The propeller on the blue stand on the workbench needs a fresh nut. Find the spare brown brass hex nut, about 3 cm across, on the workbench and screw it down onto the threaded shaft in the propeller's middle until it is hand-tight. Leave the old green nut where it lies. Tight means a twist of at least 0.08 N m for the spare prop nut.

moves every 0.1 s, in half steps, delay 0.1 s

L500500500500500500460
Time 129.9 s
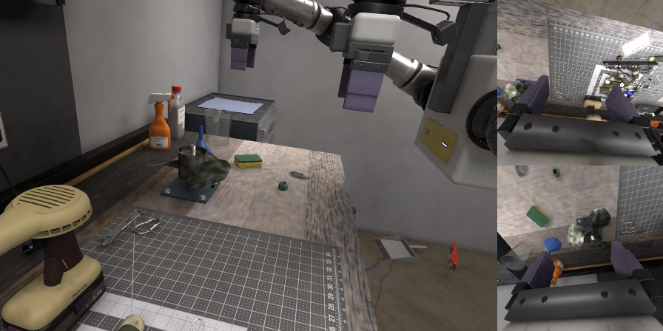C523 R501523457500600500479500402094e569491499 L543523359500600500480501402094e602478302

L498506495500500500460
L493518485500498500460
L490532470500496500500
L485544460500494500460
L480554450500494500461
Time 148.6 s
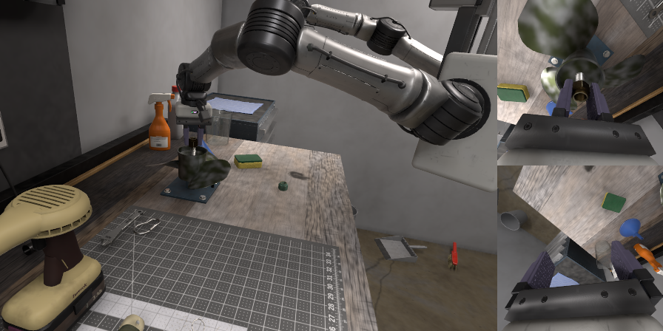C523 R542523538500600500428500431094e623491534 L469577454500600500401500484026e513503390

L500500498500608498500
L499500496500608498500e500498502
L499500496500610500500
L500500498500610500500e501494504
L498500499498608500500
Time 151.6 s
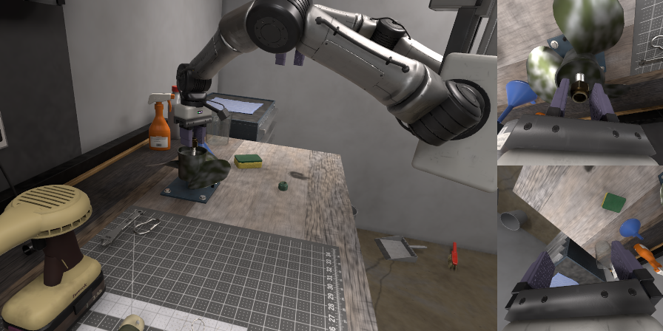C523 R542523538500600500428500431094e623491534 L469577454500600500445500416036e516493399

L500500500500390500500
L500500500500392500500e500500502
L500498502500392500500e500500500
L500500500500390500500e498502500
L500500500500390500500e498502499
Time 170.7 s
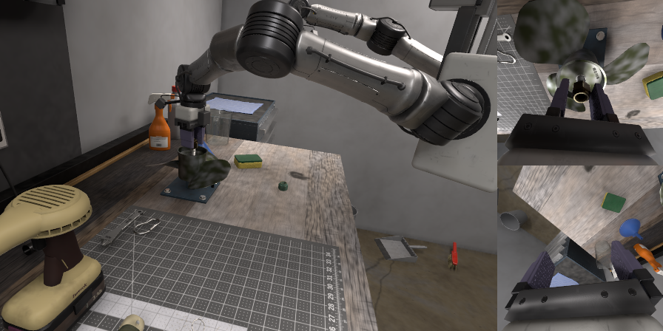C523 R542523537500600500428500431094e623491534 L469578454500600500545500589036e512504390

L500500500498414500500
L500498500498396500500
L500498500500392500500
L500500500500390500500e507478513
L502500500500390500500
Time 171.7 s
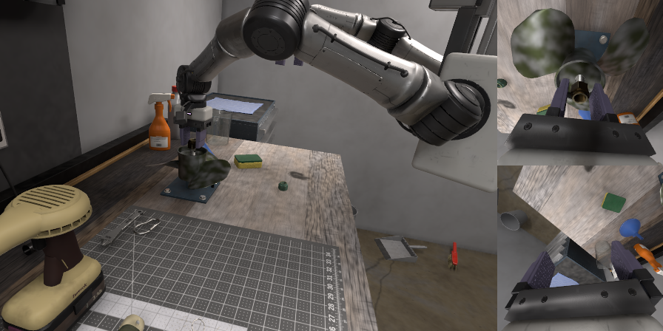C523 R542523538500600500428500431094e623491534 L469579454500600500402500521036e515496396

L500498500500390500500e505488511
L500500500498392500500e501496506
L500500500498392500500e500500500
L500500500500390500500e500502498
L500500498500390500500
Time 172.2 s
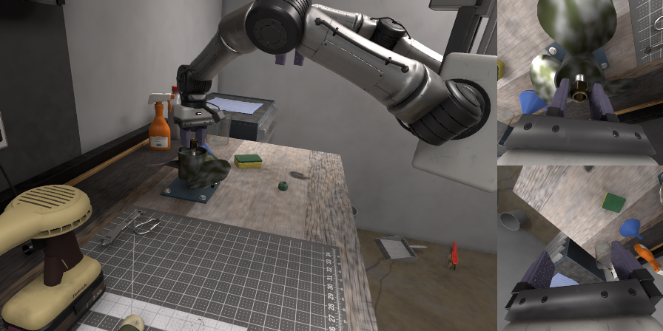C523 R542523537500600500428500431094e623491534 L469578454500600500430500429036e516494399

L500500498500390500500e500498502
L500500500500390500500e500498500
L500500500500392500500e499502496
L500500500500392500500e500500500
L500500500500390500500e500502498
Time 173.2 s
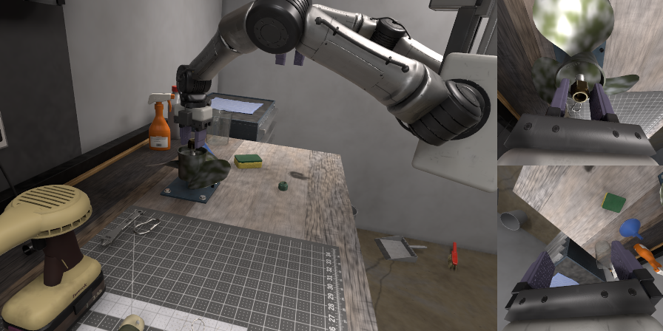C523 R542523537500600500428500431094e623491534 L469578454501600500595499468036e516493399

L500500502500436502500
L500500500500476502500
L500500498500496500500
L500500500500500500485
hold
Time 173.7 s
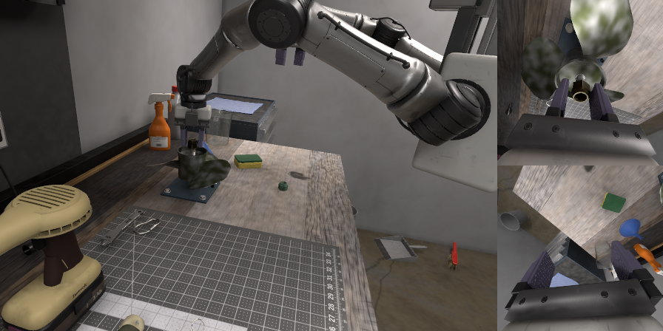C523 R542523537500600500428500431094e623491534 L469578454500600500600500506036e517491401

hold
hold
hold
hold
hold
hold
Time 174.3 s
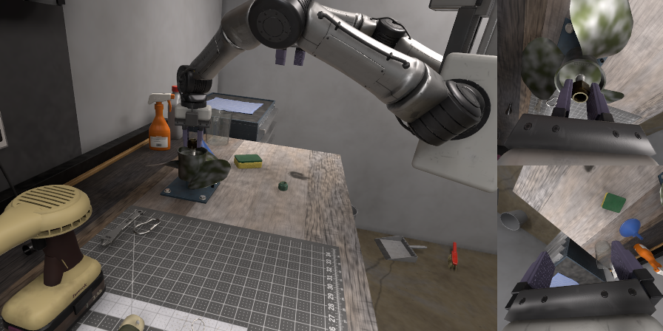C523 R542523537500600500428500431094e623491534 L469578454500600500600500506026e517491401

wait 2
L500500500500544500500
L500500500500590500500
L500500500500608500500
L500500500500610498500
L500500500500610498500
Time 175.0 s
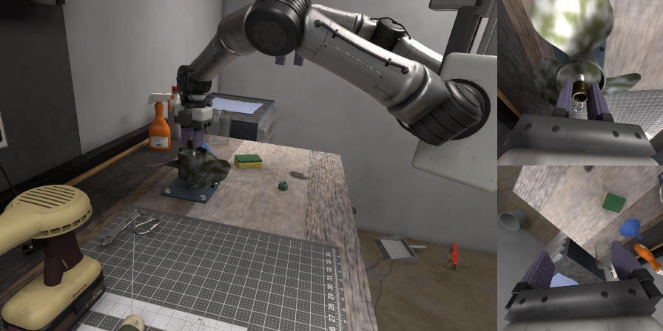C523 R542523537500600500428500431094e623491534 L469578454500600500590500456026e515494398

L500500500500608498500
L500500500500608498500
L502500500500610498500
L502500500500610498500
L502500500500608498500
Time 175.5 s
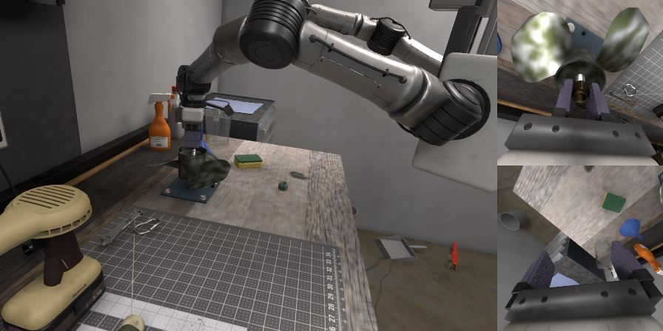C523 R542523538500600500428500431094e623491534 L469579454500600500510500400026e513500393

L502500500500608498500
L501500498500610498500
L501500498500610498500e500500500
L501498498500608500500
L501500498500608500500e500496502
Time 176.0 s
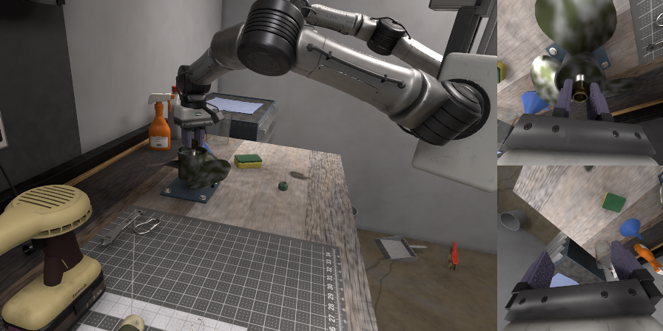C523 R542522538500600500428500431094e623491534 L469579454500600500415500447026e513503391

L500500498498608499500
L500498498498610500500e500502500
L500500498500610500500e500498502
L500498498500610500500e501494504
L500498498500608500500
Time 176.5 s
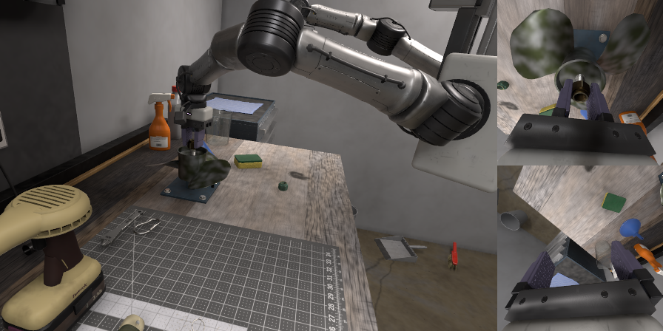C523 R542523538500600500428500431094e623491534 L469579454500600500406500534026e513504391

L500500498500608500500e500498502
L498498499500610500500
L498498499500610500500e500500500
L498498499500608500500e501494504
L498498499500608500500
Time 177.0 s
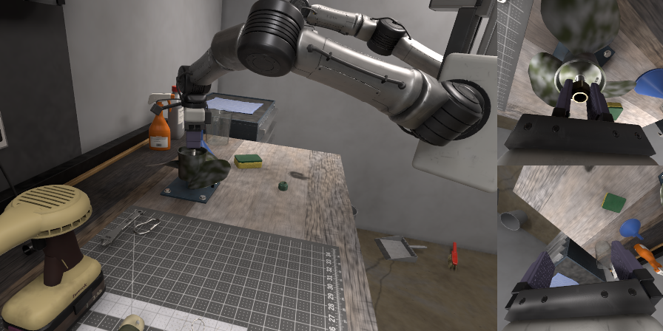C523 R542523537500600500428500431094e623491534 L469579454500600500488500599026e513504391

L498498499500602500510
L498498499500566500500
hold
L498500500500504500500
L500502502500492500500
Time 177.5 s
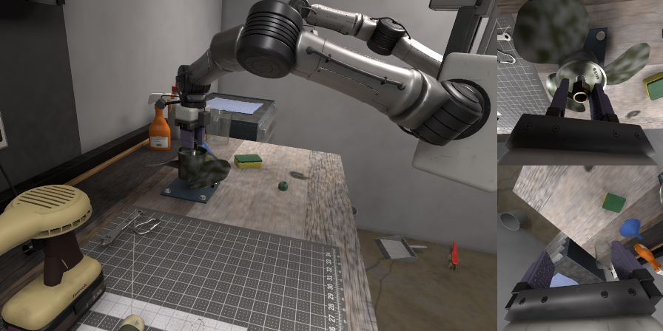C523 R542523537500600500428500431094e623491534 L469579453500600500545500589036e512505390

L502500501500454500500
L500500500500414500500
L500500498500396500500
L500500500500392500500
L500500500500390500500e506478515
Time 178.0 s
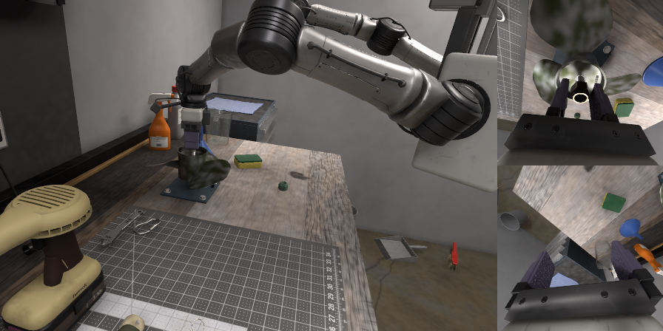C523 R542523537500600500428500431094e623491534 L469579454500600500486500599036e513503391

L500500500500390500500
L500498500500390500500
L500500500500392500500
L500500500498392500500
L500500500500392500500e508478523
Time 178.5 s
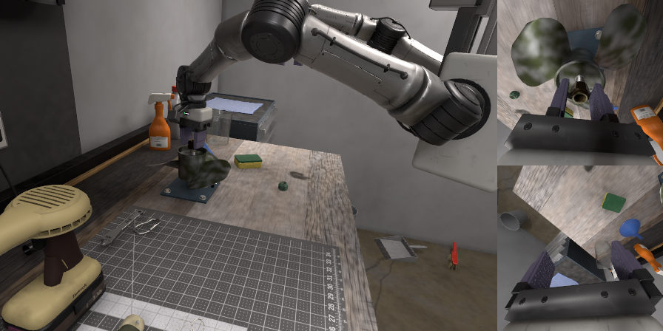C523 R542523537500600500428500431094e623491534 L469579454500600500408500540036e514498395

L500500500500390500500
L500498500500390500500e506486515
L500500500500392500500
L500500500500392500500e500500500
L500500500500392500500e500502498
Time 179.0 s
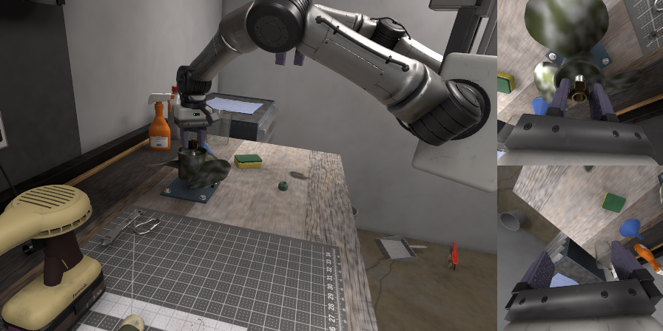C523 R542523537500600500428500431094e623491534 L469579454500600500417500444036e516493399

L500500500500390500500e500502498
L500500500500390500500e500502498
L500500500500390500500e500500500
L500502500500390500500e500502498
L500500500500392500500e500500500
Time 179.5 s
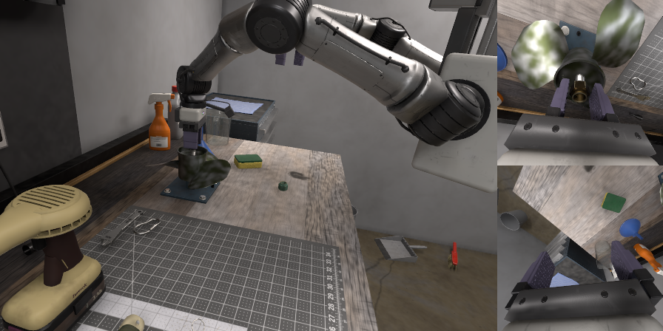C523 R542523537500600500428500431094e623491534 L469579454500600500503500400036e516493399

L500500500500392500500e500500498
L500500500500390500500e500500498
L500500500500390500500e500500500
L500500500500390500500e500502498
L500500500500390500500
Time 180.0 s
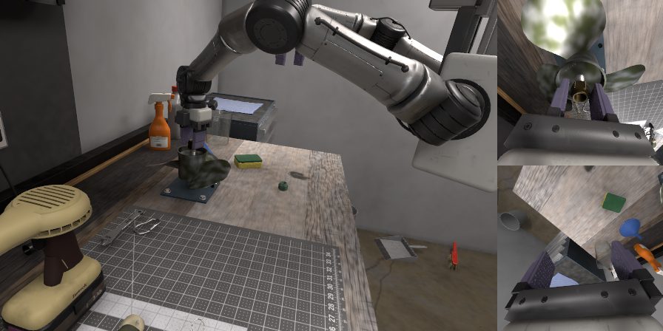C523 R542523537500600500428500431094e623491534 L469579454500600500580500441036e516494399

L501500498500398500500
L500498500500436500500
hold
hold
L500502500500500500485
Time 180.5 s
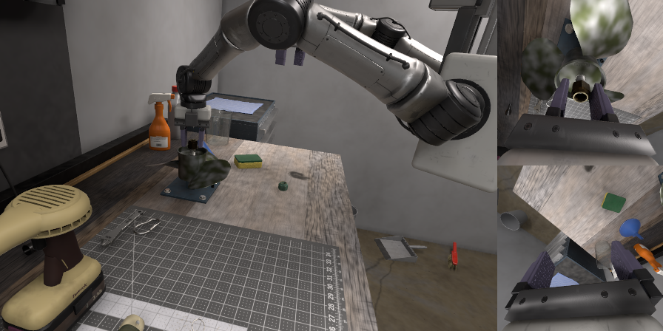C523 R542523538500600500428500431094e623491534 L469579454500600500600500506036e517492401

hold
L500500500
hold
hold
hold
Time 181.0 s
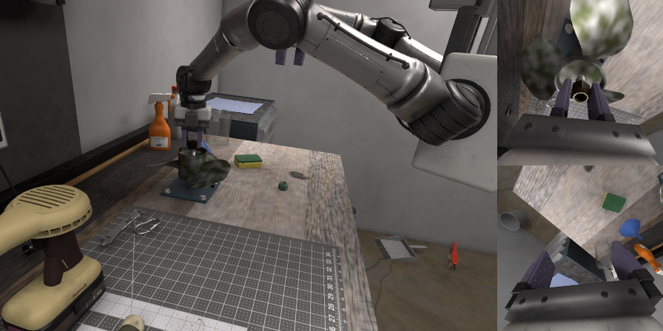C523 R542523537500600500428500431094e623491534 L469579454501600500600499506027e517492401

hold
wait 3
L500500500500544500500
L500500500500590500500
L500500500500608500500
L500500500500608500500
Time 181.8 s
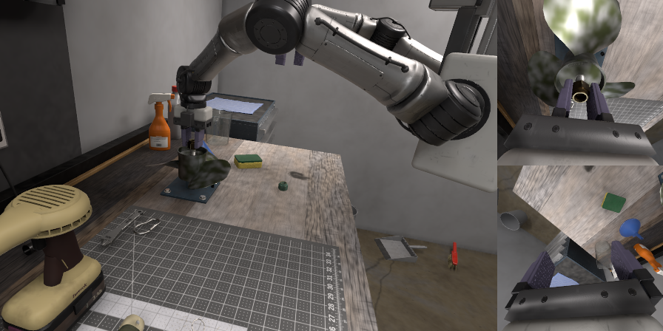C523 R542523538500600500428500431094e623491534 L469579454500600500597500474026e516494399

L500500500500610500500
L500500500500610500500
L500500500500608500500
L500500500500608500500
L502500500500610500500
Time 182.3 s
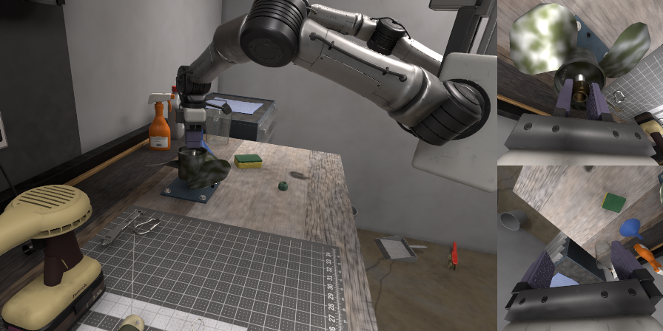C523 R542523538500600500428500431094e623491534 L469579454500600500520500402026e514499394

L502500500500610500500
L502500500500610500500
L501500498500608498500
L501500498500608498500e502496500
L501500498500608500500
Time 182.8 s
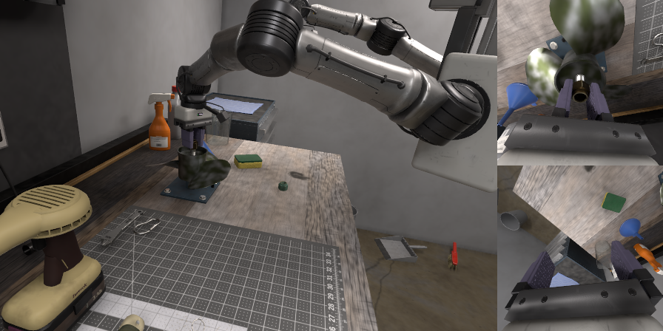C523 R542523538500600500428500431094e623491534 L469579454500600500428500430026e512504391

L501500498500610498500e500500500
L500500498500610498500e500498502
L500500498500610500500
L500500498500608498500e502496501
L499500496500610498500
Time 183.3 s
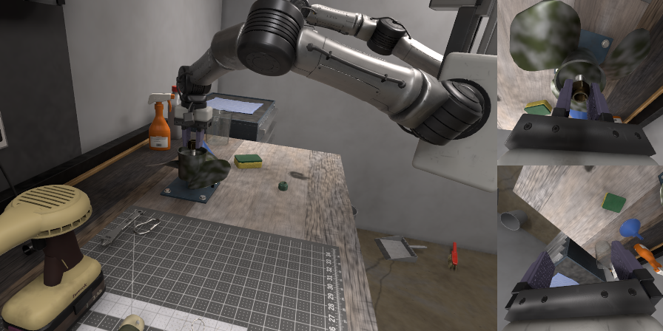C523 R542523538500600500428500431094e623491534 L469579454500600500403500524026e512503391

L500500498500610500500
L500500498500610500500e500498502
L498500499500608500500
L498500499500608500500e500500500
L498500499500610500500e499498504
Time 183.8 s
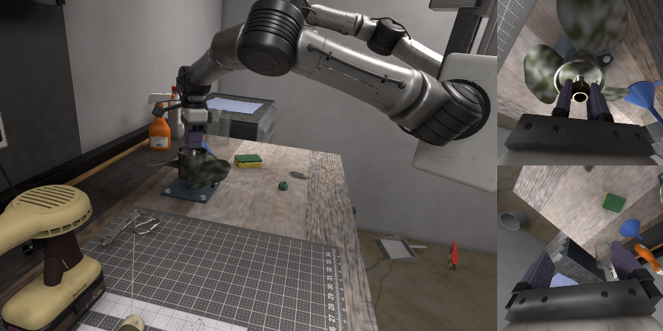C523 R542523537500600500428500431094e623491534 L469579454500600500468500595026e513504391

L498500499500610500500
L498500499500602500510
L498500499500564500500
L498498499500524500500
hold
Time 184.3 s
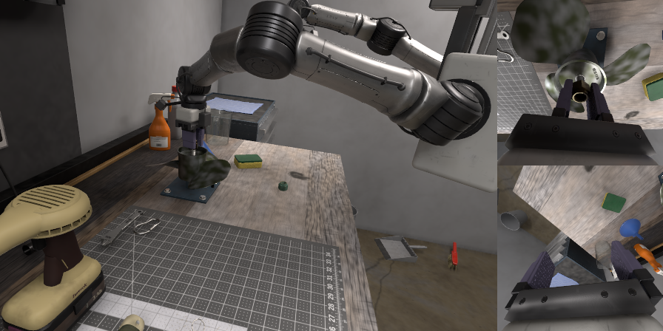C523 R542523537500600500428500431094e623491534 L469579454500600500545500589026e512505390

hold
hold
hold
L498500500
L500502502500492500500
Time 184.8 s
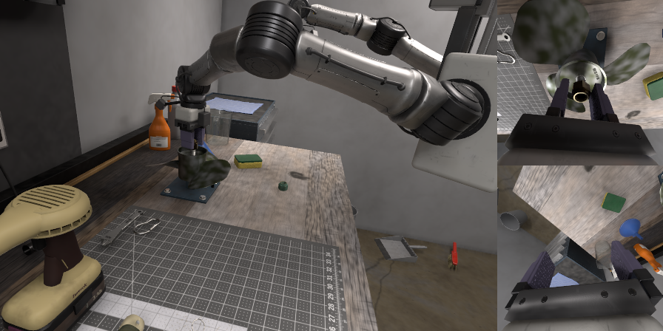C523 R542523537500600500428500431094e623491534 L469579453500600500545500589036e512505390

L502502501500456500500
L500500500500416500500
L500498500500394500500
L500498500500390500500e506478515
L500500500498390500500
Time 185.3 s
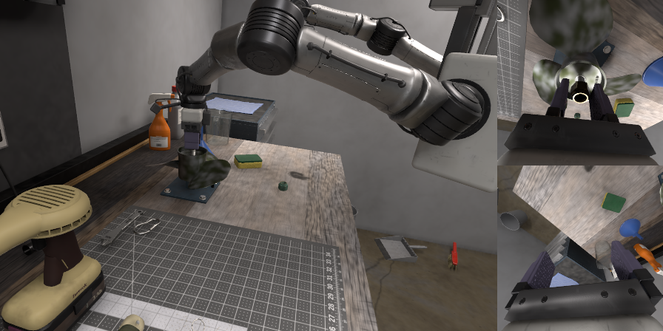C523 R542523537500600500428500431094e623491534 L469579454500600500485500599036e513503391

L500500500498392500500
L500500500500392500500
L500500500500390500500
L500500500500390500500
L500500500500390500500e509476520
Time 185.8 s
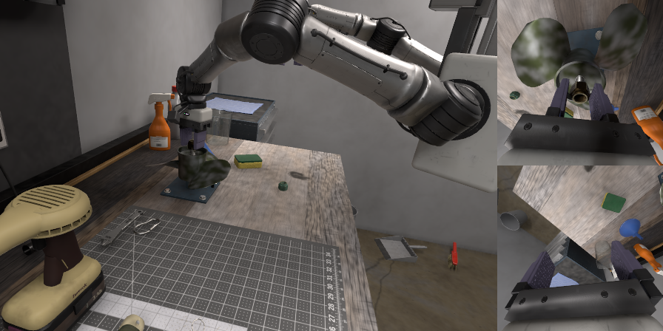C523 R542523537500600500428500431094e623491534 L469579454500600500408500540036e514498395

L500500500500392500500
L500498500500392500500e506484515
L500500500500390500500e502494508
L500502500500392500500e500502498
L500500500500392500500
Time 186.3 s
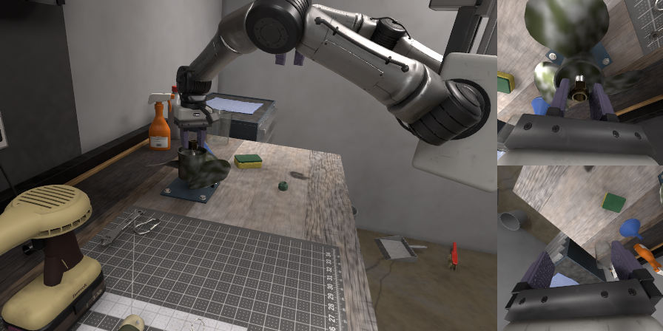C523 R542523537500600500428500431094e623491534 L469579454500600500417500444036e516494399

L501500498500390500500e500500498
L500500500500390500500e499502496
L500500500500392500500e498502500
L500500500500392500500e500500500
L500500500500390500500e500500500
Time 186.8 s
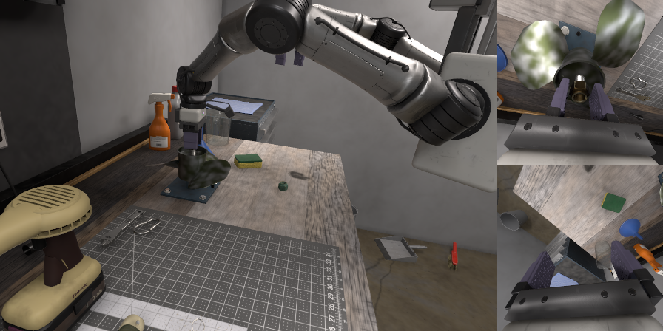C523 R542523537500600500428500431094e623491534 L469579454500600500503500400036e516494399

L500500500500390500500e500502498
L500500500500390500500e500502498
L500500500500390500500e500500502
L500500500500392500500e500502498
L500500500500392500500
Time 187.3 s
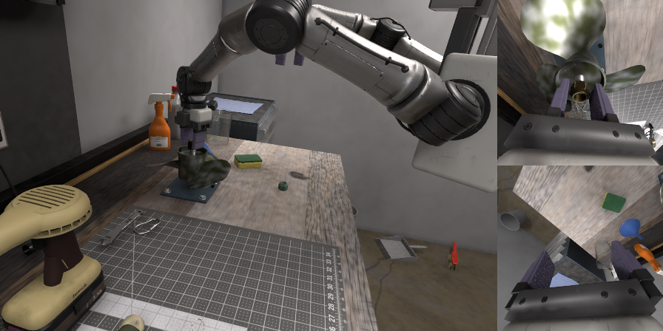C523 R542523537500600500428500431094e623491534 L469579454500600500586500449036e516494399

L500500500500398500500
L500498500500436500500
L500500500500476500500
hold
L500500500500500500485
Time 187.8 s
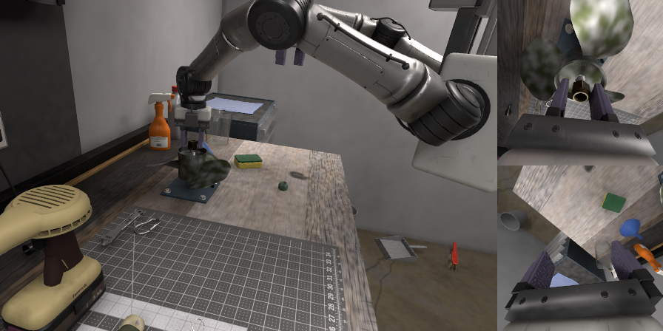C523 R542523537500600500428500431094e623491534 L469579454500600500600500506036e517492401

hold
hold
hold
hold
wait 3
L500500500500546500500
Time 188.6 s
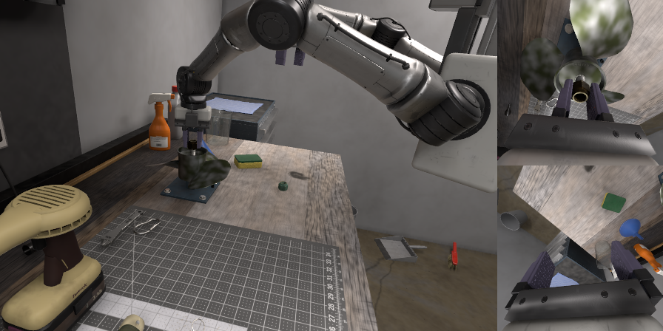C523 R542523537500600500428500431094e623491534 L469579454500600500600500506026e517492401

L500500500500590500500
L500500500500608500500
L500500500500608500500
L500500500500608500500
L500500500500610500500
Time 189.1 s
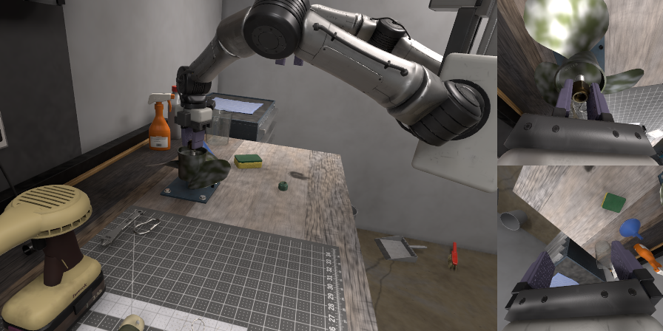C523 R542523538500600500428500431094e623491534 L469579454500600500579500438026e515496397

L500500500500610500500
L500500500500608500500
L500500500500608500500
L500500500500610500500
L502500500500610500500
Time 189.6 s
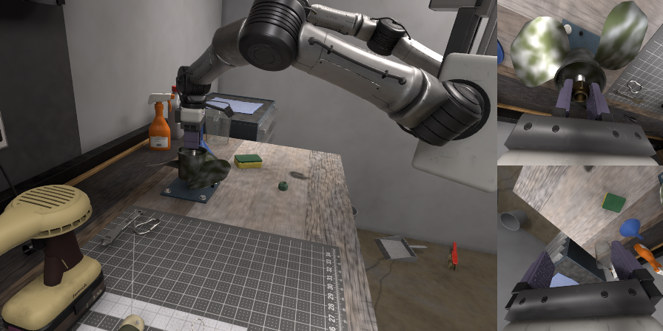C523 R542523538500600500428500431094e623491534 L469579454500600500490500400026e513502393

L501500498500610500500e499504494
L501500498500610498500e500498500
L500500498500608498500
L500500498500608500500e500502498
L500500498500608500500e500498502
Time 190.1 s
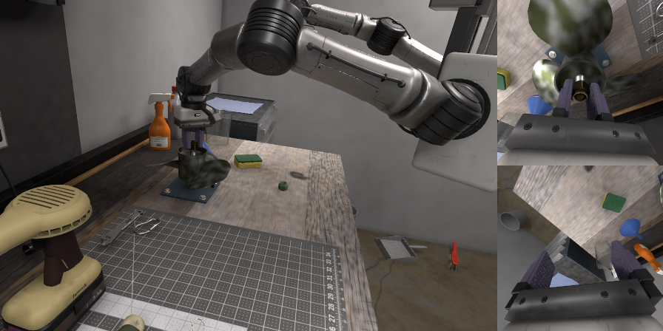C523 R542523538500600500428500431094e623491534 L469579454500600500410500455026e512504391

L500500498500610498500
L500500498500610500500e500498502
L500500498500608500500
L500500498500608500500e500498500
L500500498500610500500e500496502
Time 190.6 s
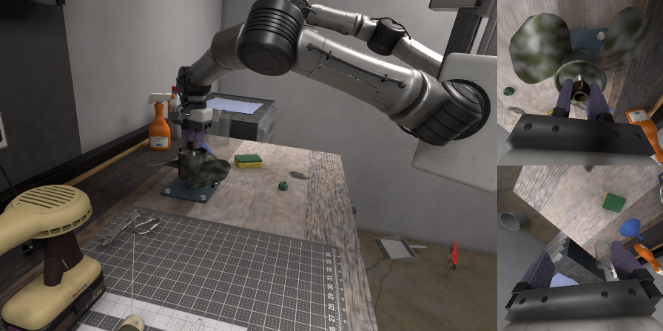C523 R542523538500600500428500431094e623491534 L469579454500600500414500551026e513504391

L498500499500610500500
L498500499500610500500e499502502
L498500499500610500500e501496504
L498500499500608500500
L498500499500602500510
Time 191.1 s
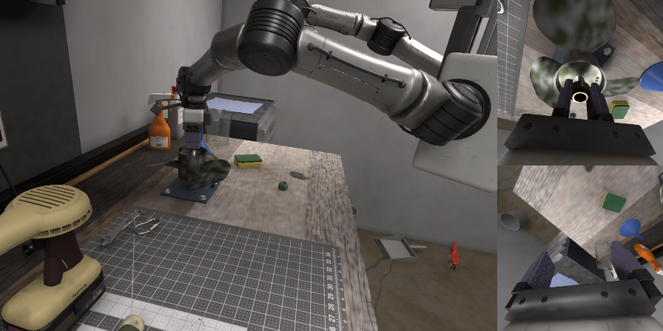C523 R542523538500600500428500431094e623491534 L469579454500600500488500599026e513503391

L498500499500564500500
L498500499500524500500
hold
hold
hold
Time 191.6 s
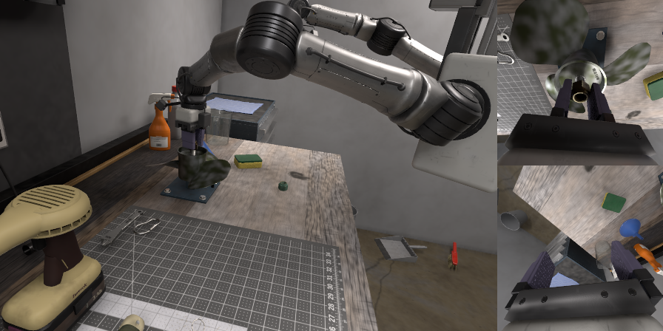C523 R542523537500600500428500431094e623491534 L469579454500600500546500589033e512505390

L500500502500492500500
L500500502500456500500
L500500500500414500500
L500500500498394500500
L500498502500392500500
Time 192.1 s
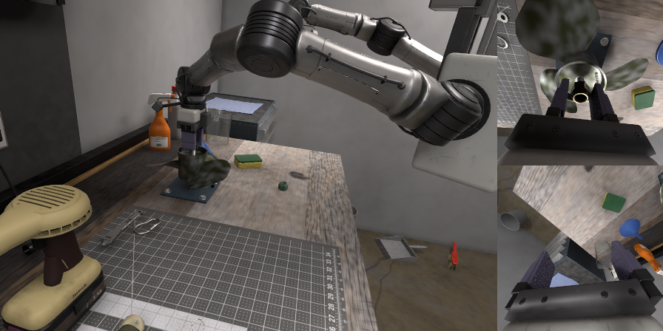C523 R542523537500600500428500431094e623491534 L469580454500600500515500599036e512504391

L500498500500392500500
L501500498500390500500
L500500500500390500500e507476519
L500500502500390500500
L500500502500390500500
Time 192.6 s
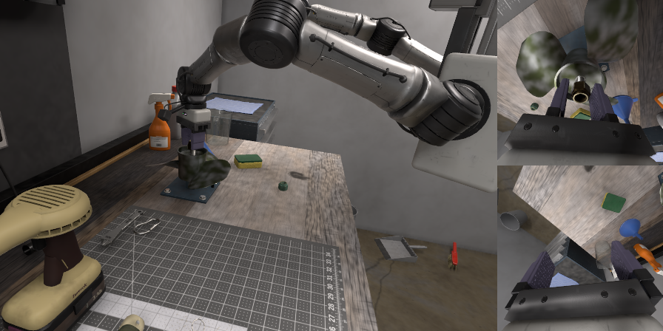C523 R542523537500600500428500431094e623491534 L469579453500600500425500566036e514499394

L500500500500392500500
L500500498500392500500
L500500500500390500500
L500500500500390500500e505490511
L500500500500392500500e500500500
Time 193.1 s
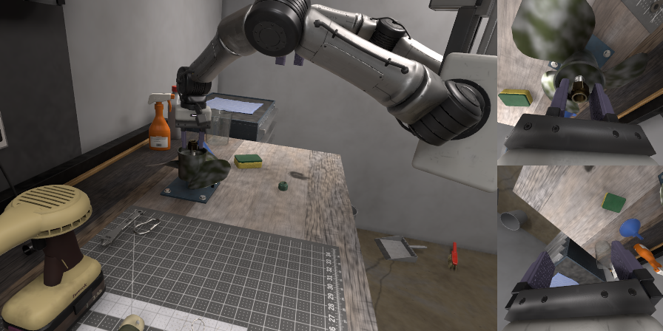C523 R542523537500600500428500431094e623491534 L469579454500600500404500471036e516494399

L500500498500392498500e498504499
L500500500500390498500e498502500
L500500500498390500500
L500500500498392500500e500500502
L500500500500392500500e499504496
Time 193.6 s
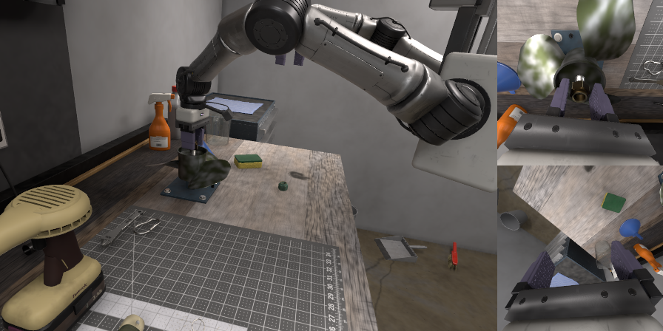C523 R542523537500600500428500431094e623491534 L469579454501600500473500404036e516493400

L500502500500390500500e501500498
L500500500500390502500e500498500
L500500500500390502500e500498500
L500500500500390500500e500500500
L500500500500392500500e500502498
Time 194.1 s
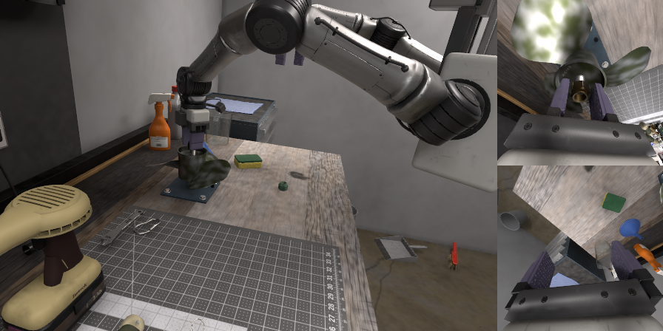C523 R542523538500600500428500431094e623491534 L469579454500600500567500426036e516494399

L500500500500392500500e500500500
L502500500500398500500
L500498500500436500500
L500498502500476500500
L500500500
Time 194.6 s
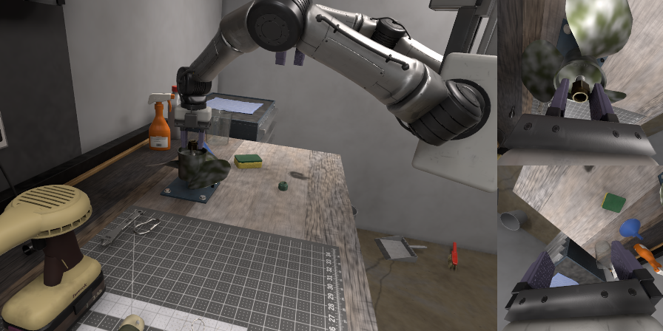C523 R542523537500600500428500431094e623491534 L469579454500600500600500501036e516492401

L500500500500500500485
hold
hold
hold
hold
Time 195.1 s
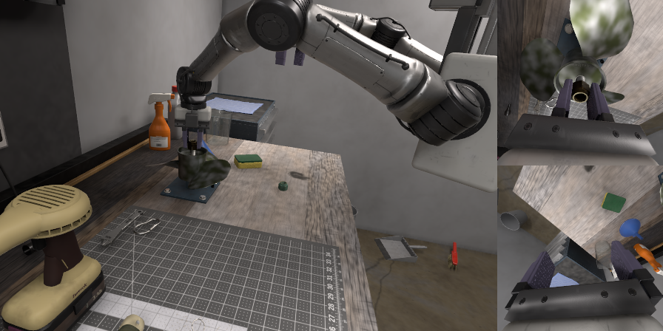C523 R542523537500600500428500431094e623491534 L469579454500600500600500506027e516492401

hold
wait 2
L500500500500546500500
L500500500500590500500
L500500500500608500500
L500500500500608500500
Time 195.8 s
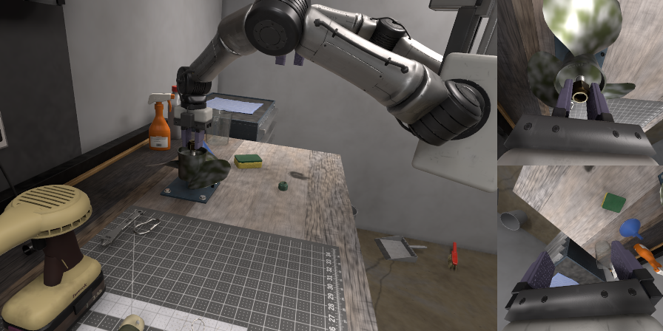C523 R542523537500600500428500431094e623491534 L469579454500600500597500474026e515494399

L500500500500608500500
L500500500500610500500
L500500500500610500500
L500500500500608500500
L500500500500608500500
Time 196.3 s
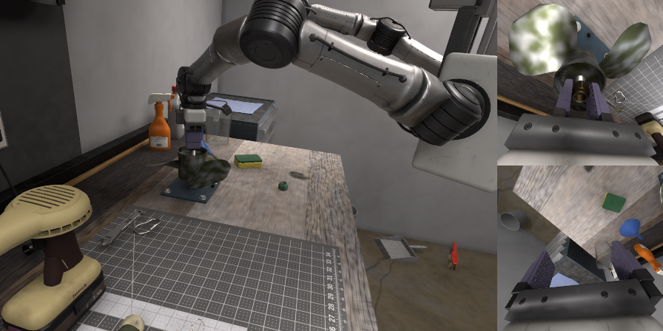C523 R542523538500600500428500431094e623491534 L469579454500600500520500402026e513500394

L500500500500610500500
L500500500500610500500
L500500498500608498500e499504496
L500500498500608498500e500498502
L500500498500610500500
